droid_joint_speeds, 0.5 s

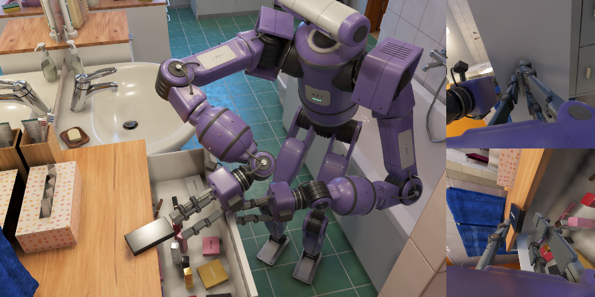R joints 116 48 -99 110 22 -105 31, 708 -108 184, 85 -45 -27, -24 12 -96, 45. L joints 29 29 -23 122 -142 21 -101, 549 -42 96, 69 -73 -4, -3 3 -100, 10. Torso joints 412. Camera 1170 296 948, -64 -39 -66, -52 85 0

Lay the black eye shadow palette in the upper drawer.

[-0.01, 0.04, -0.01, -0.03, -0.04, 0.10, -0.03, 0.65, 0.00, 0.00, 0.00, 0.00, 0.00, 0.00, 0.00, 1.00, 0.000]
